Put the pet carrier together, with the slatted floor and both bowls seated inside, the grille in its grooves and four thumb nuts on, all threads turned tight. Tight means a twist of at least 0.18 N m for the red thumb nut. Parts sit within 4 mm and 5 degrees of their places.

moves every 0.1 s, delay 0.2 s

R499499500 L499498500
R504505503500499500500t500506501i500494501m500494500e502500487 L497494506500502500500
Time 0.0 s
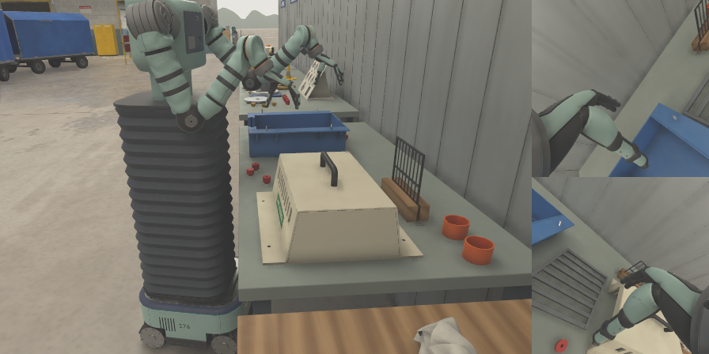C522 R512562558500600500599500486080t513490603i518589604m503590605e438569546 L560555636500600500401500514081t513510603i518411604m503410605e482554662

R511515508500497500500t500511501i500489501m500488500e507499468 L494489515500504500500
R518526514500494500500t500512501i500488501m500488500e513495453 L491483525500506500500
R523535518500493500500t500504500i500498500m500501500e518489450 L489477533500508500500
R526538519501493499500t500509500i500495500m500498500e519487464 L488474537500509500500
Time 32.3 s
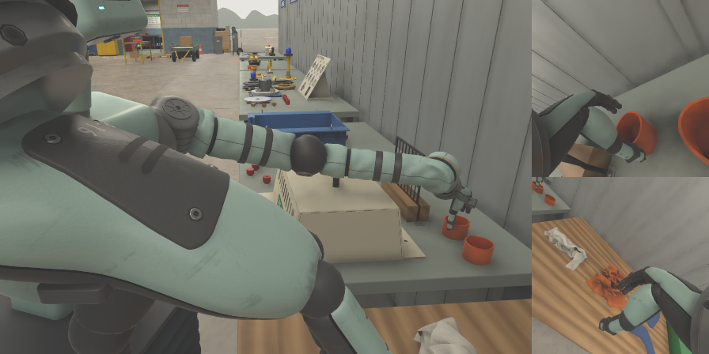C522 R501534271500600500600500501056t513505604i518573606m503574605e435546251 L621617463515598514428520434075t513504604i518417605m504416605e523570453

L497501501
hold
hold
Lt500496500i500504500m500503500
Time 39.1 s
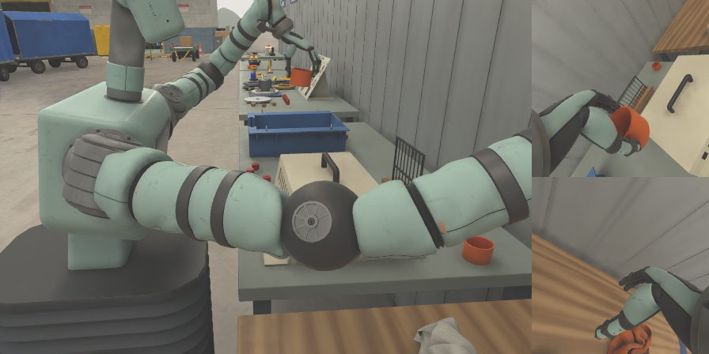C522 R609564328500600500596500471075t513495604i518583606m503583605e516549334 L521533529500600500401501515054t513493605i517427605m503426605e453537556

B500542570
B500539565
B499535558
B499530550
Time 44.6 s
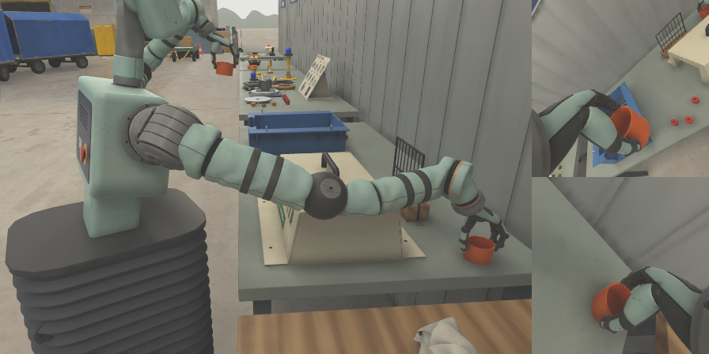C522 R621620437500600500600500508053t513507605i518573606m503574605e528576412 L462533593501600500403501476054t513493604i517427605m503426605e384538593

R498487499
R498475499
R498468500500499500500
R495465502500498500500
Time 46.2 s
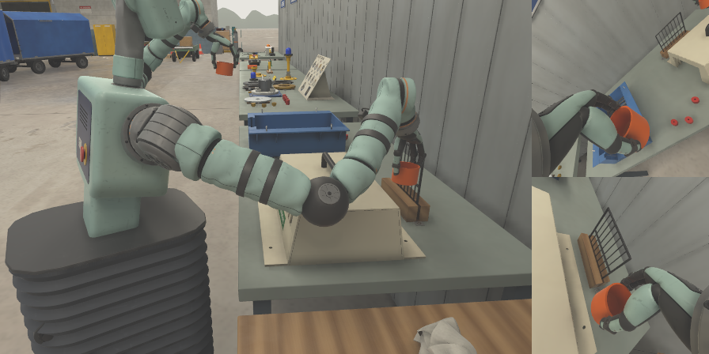C522 R582581465495600494578508563053t513506604i518572605m503573605e527576404 L462533593501600500403501476054t513493604i517427605m503426605e384538593

R459478530499482503500e507487515
R459478530498482503500e507487518
R459478531498482502500e508484520
R459478530498482502500e507482521
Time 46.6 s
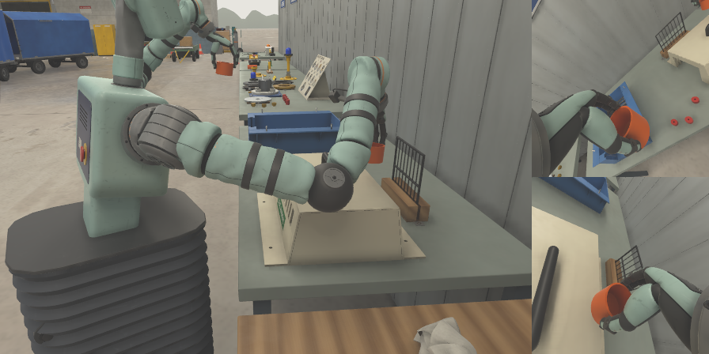C522 R564572477494599490558511581053t513506604i518572605m503573605e529570408 L462533593501600500403501476054t513493604i517427605m503426605e384537593

R459478529499483502500e506481523
R461478528499483502500t500517499i500490500m501494500e505482525
R467482523499486502500e504485523
R477487516499490502500e502489518
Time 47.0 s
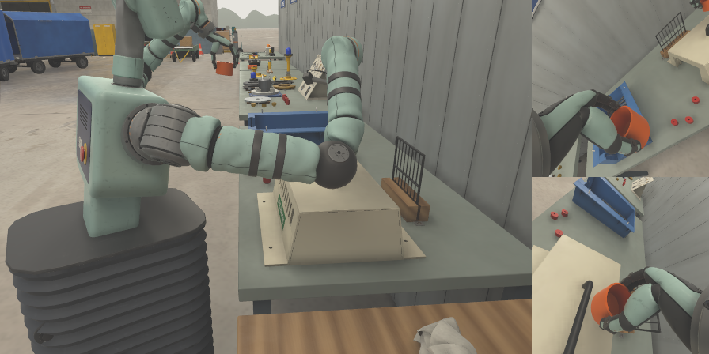C522 R546563490496599485534515593053t513506604i518572605m503573605e532562416 L462533593501600500403501476054t513493604i517427605m503426605e384537593

R488493508
R496497501
hold
R499498499
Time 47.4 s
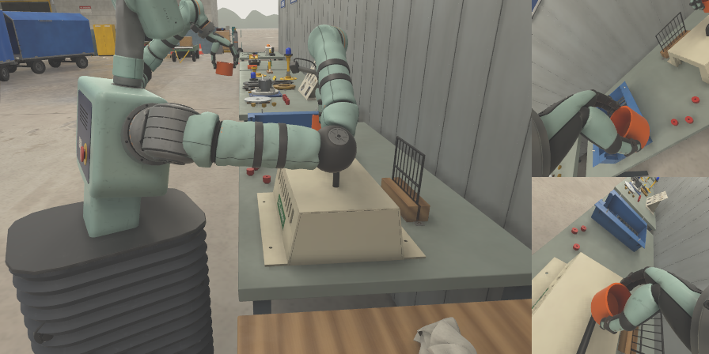C522 R537559496496598483523517596053t512507605i518573606m504573606e533557423 L462533594501600500403501476054t513493604i517427605m503426605e384538593

R499498499 Lt500482498i501512499m500506499
B500503499
B501508498
B502513496
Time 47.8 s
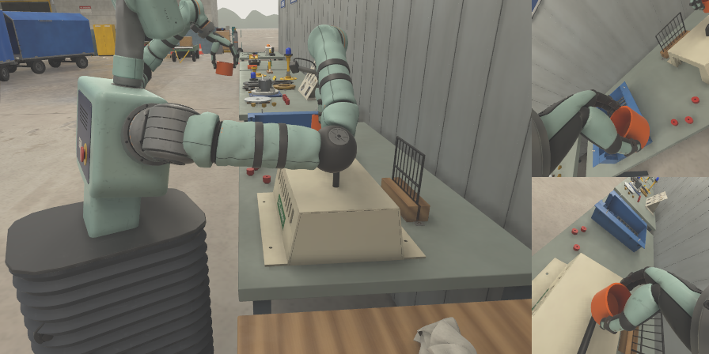C522 R537559496496599483523517596053t512507605i518573606m504573606e533557423 L462533593501600500403501476054t513493604i518427605m503426605e384538593

B502519494
B503524493
B504529491
B505535489
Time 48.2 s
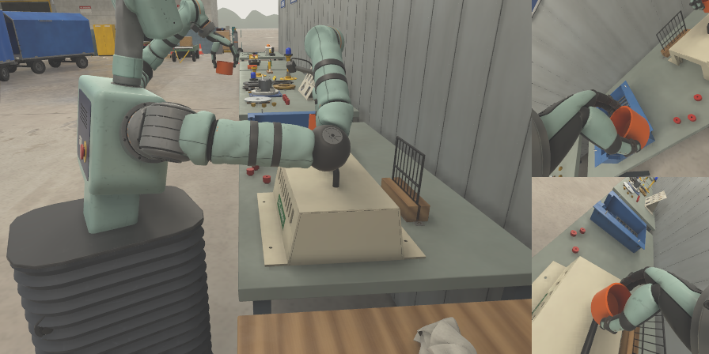C522 R536559499496599484524517596053t512507605i518573606m504573606e530557427 L462533597500600500403500477054t512493604i519427605m503426605e384538599

B505540488
B505543487
B506547485
Rt502517498 B507552484
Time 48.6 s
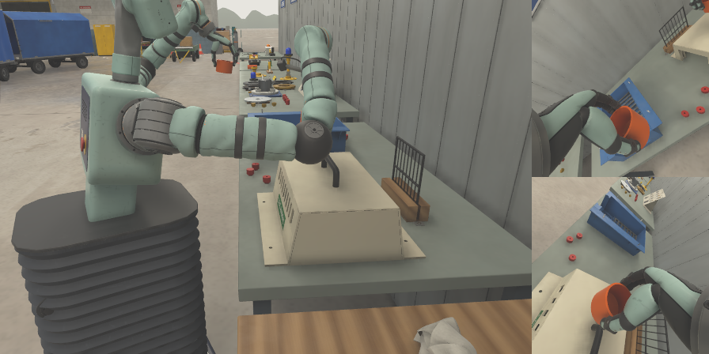C522 R530559510495599484527517595053t512507605i518573606m504573606e523557437 L460533611500600500402500480054t512493604i519427605m503426605e382538613

B508556483
B508559481
B508562480
Lt502482499i498511500 B509564480
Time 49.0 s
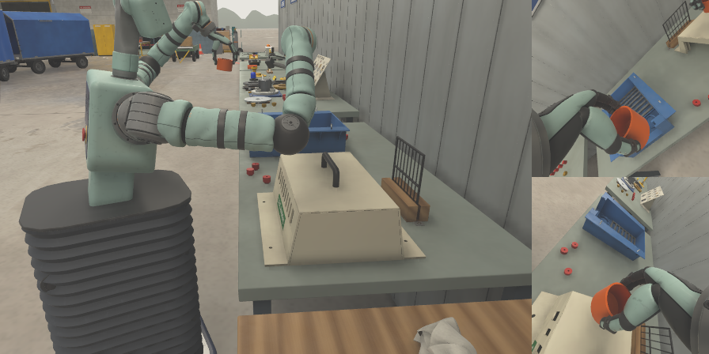C522 R523559526494599484532517593053t513507604i518573606m504573606e513557452 L458533630501600500401501485054t512493604i519427605m503426605e381538635

B509566480
B509569479
B510570478
B510571478
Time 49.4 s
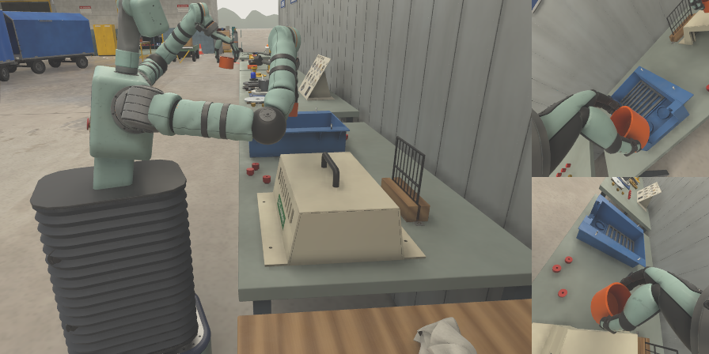C522 R515559545493599484538517591053t513507604i518573606m504573606e501557472 L457533654501600500400501492054t513493605i517427605m503426605e380538663

B510571478
B510572478
B510572478
B510570478
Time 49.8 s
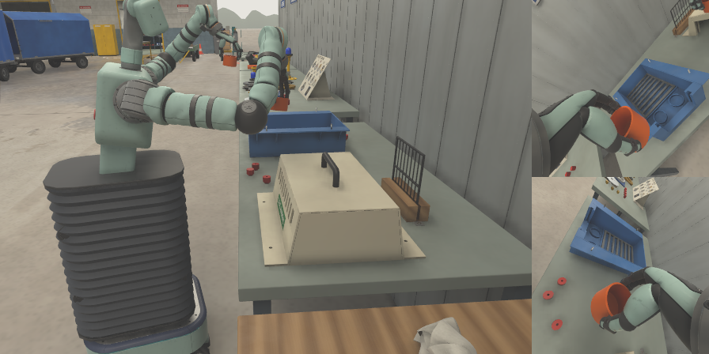C522 R509559568492599485544517588053t513507604i518573606m504573606e489557495 L458533680501600500400501499054t513493605i517427605m503426605e382538694

B510569478
B509568479
B509566479
B509564480
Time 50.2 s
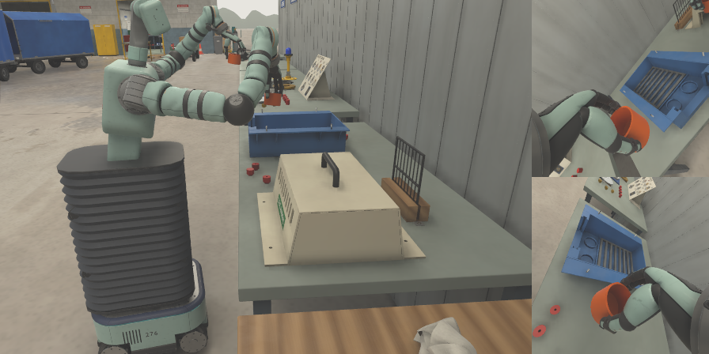C522 R504559590491599485550517585053t513507604i518573606m504573606e479557519 L461533705501600500400501505054t513493605i517427605m503426605e386538725

B509561481
B508558482
Lt500482498 B507555483
B507551484
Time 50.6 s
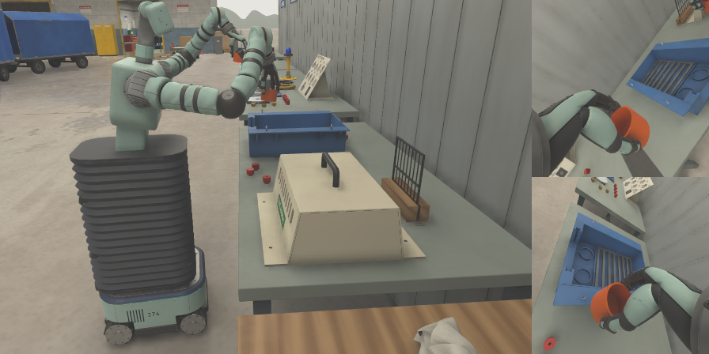C522 R500559610490599486555517582053t513507604i518573606m504573606e472557541 L465533728501600500401501512054t513493605i517427605m503426605e392538752

B506547486
B505542487
B505537488
B505533490
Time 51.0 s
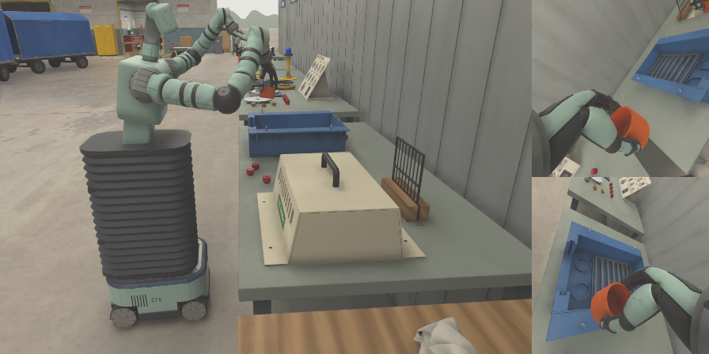C522 R499559626490599486559517579053t513507604i518573606m504573606e466557559 L469533745500600500401501516054t513493605i517427605m503426605e397537774

B504528491
B503523493
B502517495
B501512496
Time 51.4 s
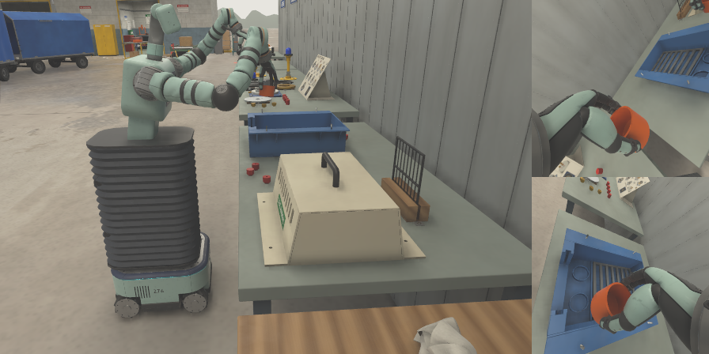C522 R498559636489598486562517577053t513507604i518573606m504573606e463557570 L472533756500600499402501519054t513493605i517427605m503426605e401537788

B500507498
hold
hold
hold
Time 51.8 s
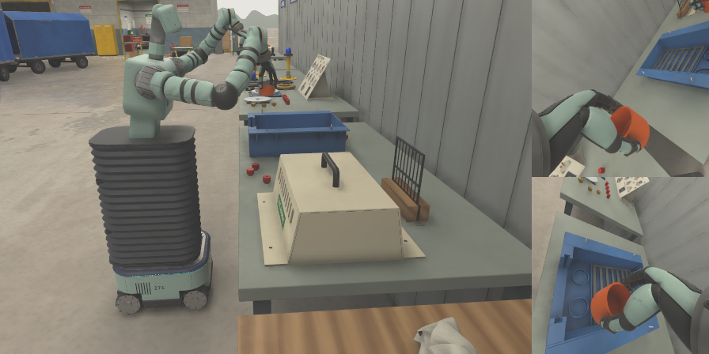C522 R498559639489599487562517576053t513507604i518573606m504573606e462557575 L473533760501600500402501520054t513493605i517427605m503426605e403537793

hold
hold
hold
hold
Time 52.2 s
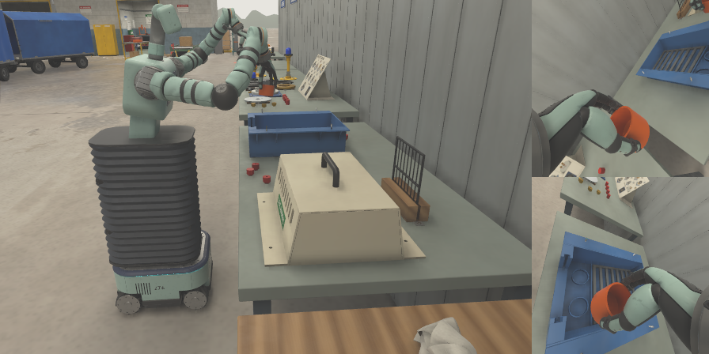C522 R498559639489599487562517576053t513507604i518573606m504573606e462557575 L473533759501600500402501520054t513493605i517427605m503426605e403538793

hold
R500512500
R501528503
R502540504499500499500e495536507
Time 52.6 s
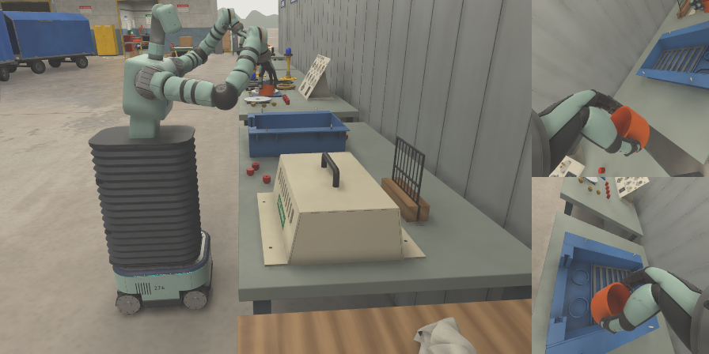C522 R498560639489599487562517576053t513507604i518573606m504573606e462557575 L473533759501600500402501520054t513493605i517427605m503426605e403538793

R502545504e492542510
R501542503e491538509
R500536502499499500500e490532507
R499532500e489529507
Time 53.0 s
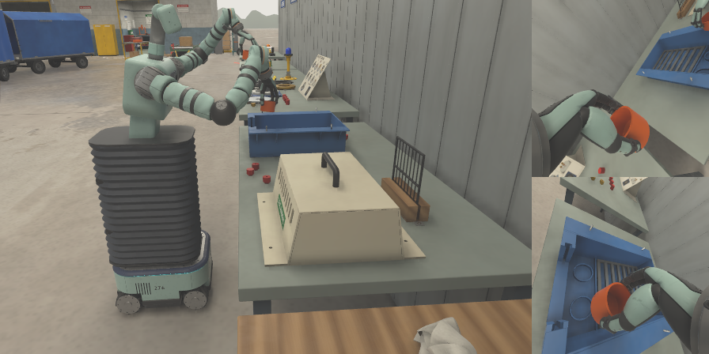C522 R499576641490598486562517576053t513507604i518573606m504573606e460571577 L473533759500600500402501520054t513493605i517427605m503426605e403538793

R499531500
R499531500
R499531499
R499531499
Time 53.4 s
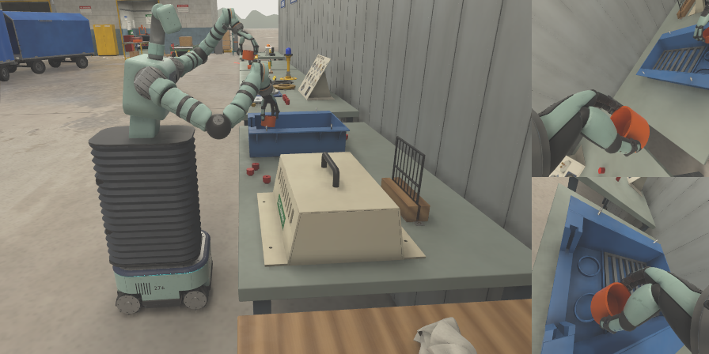C522 R499593641490598485562518577053t513507604i518573606m504573606e455584580 L473533759501600500402501520054t513493605i517427605m503426605e403537793

R499531499e485525507
R499528499
R499523500
R499512499
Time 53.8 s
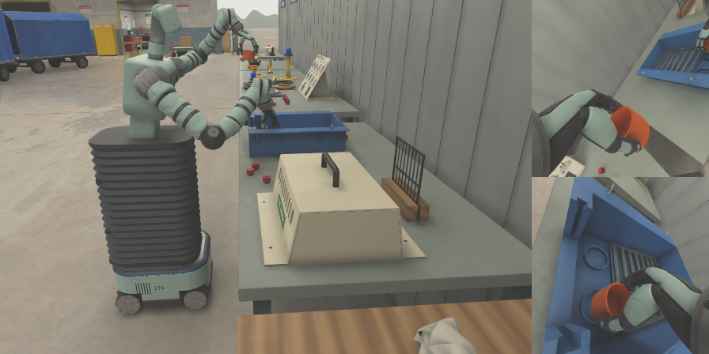C522 R499608641490598485562518577053t513507604i518573606m504573606e449595581 L473533759500600500402501520054t513493605i517427605m503426605e403538793

hold
hold
hold
hold
Lt499483498i500512499m501505500
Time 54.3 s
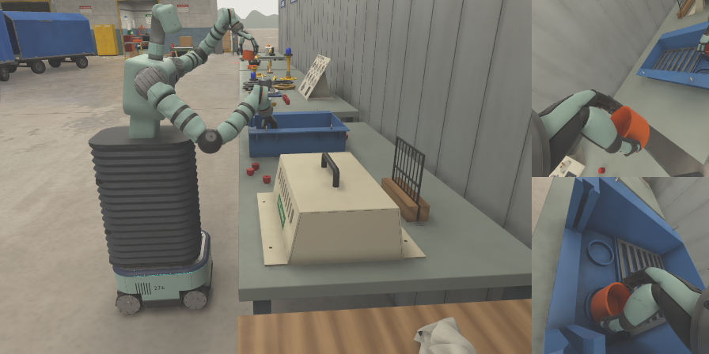C522 R499613641490598485562518577053t513507604i518573606m504573606e446599582 L473533759501600500402501520054t513493605i517427605m503426605e403538793

R499499499
hold
hold
Lt502482498m500506500
hold
